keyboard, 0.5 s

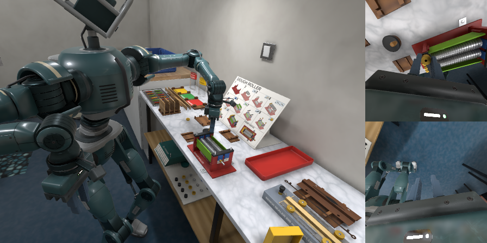R -237 422 332, 1 100 1, -16 1 -99, 25. L 164 479 825, 0 100 0, -16 0 -99, 24. Base. Camera 597, 2 48 88, 100 -4 0

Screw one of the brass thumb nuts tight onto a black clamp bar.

L> e44 z15
